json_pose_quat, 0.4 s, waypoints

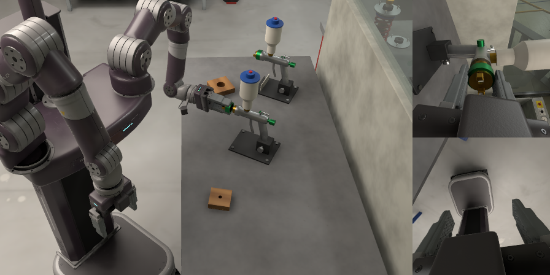R 320 -140 244, 0 0 -100, 0 -100 0, 94. L 222 470 151, 98 19 -1, 6 -26 96, 40. Base. Camera 891 -508 1179, -44 56 -71, 78 62 1
{"right": {"position": [0.320, -0.140, 0.244], "rotation": [0.001, 1.000, 0.000, -0.001], "gripper": 0.094}, "left": {"position": [0.222, 0.470, 0.151], "rotation": [0.373, 0.521, 0.481, 0.598], "gripper": 0.040}, "base": [0.000, 0.000, 0.000]}

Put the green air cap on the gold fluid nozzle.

{"right": {"rotation": [0.000, 1.000, 0.000, -0.001]}, "left": {"position": [0.237, 0.473, 0.151], "rotation": [0.373, 0.520, 0.481, 0.599], "gripper": 0.032}}
